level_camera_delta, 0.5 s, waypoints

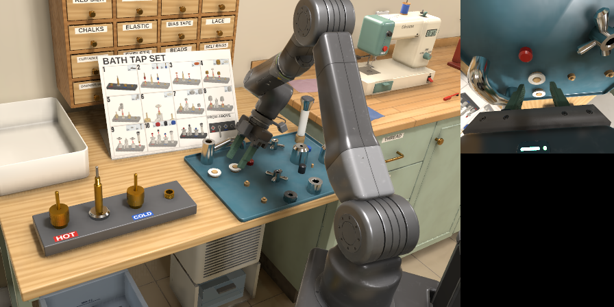R 85 719 1186, -43 86 -26, 51 0 -86, 51. Camera 760, 5 51 86, 100 -9 0

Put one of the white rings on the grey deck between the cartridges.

R500518500500500500493
